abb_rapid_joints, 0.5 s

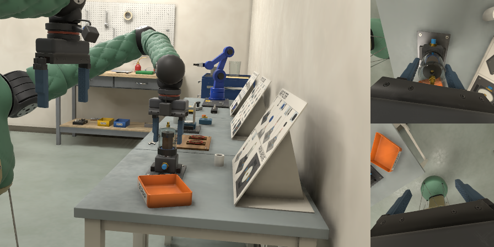R joints 120 49 -89 126 -61 97 -95, 541 -145 1060, 0 0 -100, -10 -100 0, 110. L joints 131 54 -124 124 109 -78 156, 623 252 908, 0 0 -100, 100 8 0, 63. Torso joints 454. Camera 1039 -846 1166, -31 93 -17, 95 32 5
T_ROB_R: MoveAbsJ [119.9,48.6,-89.5,125.7,-61.0,96.6,-95.4], vmax, fine, tool0;
T_ROB_R: g_MoveTo 110.0;
T_ROB_L: MoveAbsJ [130.6,54.0,-124.0,123.8,108.8,-78.3,155.5], vmax, fine, tool0;
T_ROB_L: g_MoveTo 62.8;
Set_torso [453.8];

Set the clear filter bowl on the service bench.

T_ROB_R: MoveAbsJ [119.8,48.6,-89.5,125.7,-61.1,96.6,-95.3], vmax, fine, tool0;
T_ROB_L: MoveAbsJ [126.3,55.6,-118.9,123.9,107.0,-81.0,100.0], vmax, fine, tool0;
